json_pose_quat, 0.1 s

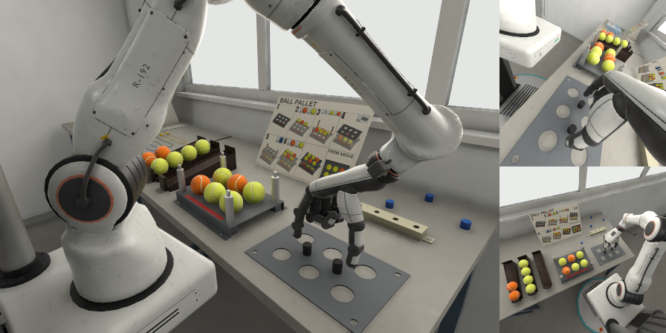R 388 -218 52, -21 2 -98, 12 99 -1, 79, tips 21 -2 176, 21 135 178, 9 62 106, -14 57 94, -30 55 85. Base. Camera -85 -450 436, 69 63 -37, 66 -75 -4
{"arm": {"position": [0.388, -0.218, 0.052], "rotation": [0.105, -0.062, -0.992, -0.004], "gripper": 0.079, "thumb": [0.021, -0.002, 0.176], "index": [0.021, 0.135, 0.178], "middle": [0.009, 0.062, 0.106], "ring": [-0.014, 0.057, 0.094], "little": [-0.030, 0.055, 0.085]}, "base": [0.000, 0.000, 0.000]}

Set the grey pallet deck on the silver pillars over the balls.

{"arm": {"position": [0.387, -0.218, 0.039], "rotation": [0.104, -0.063, -0.993, -0.004], "thumb": [0.022, -0.002, 0.176], "index": [0.022, 0.135, 0.178], "ring": [-0.014, 0.057, 0.093], "little": [-0.030, 0.055, 0.084]}}
